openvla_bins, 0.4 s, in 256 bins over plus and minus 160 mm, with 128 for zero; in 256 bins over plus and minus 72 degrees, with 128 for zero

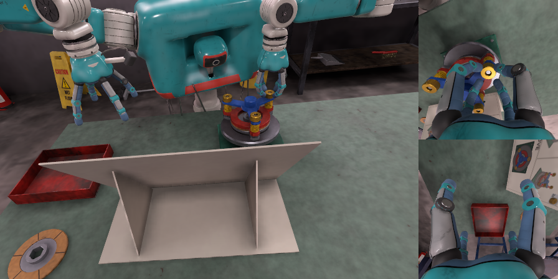R -242 -80 541, 8 75 65, -67 53 -52, 126, tips 0 -73 123, 72 0 123, 0 72 123, -72 0 123. L 181 -146 675, 9 75 65, 87 -38 32, 31, tips 0 22 123, 22 0 123, 0 -22 123, -22 0 123. Base. Camera 490, -9 -76 -64

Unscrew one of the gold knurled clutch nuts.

128 128 128 128 128 128 255 128 128 128 128 128 128 128 128 128 128 128 128 128 131 130 128 128 128 46 128 130 128 129 128 128 128 133 128 133 128 128 128 128 128
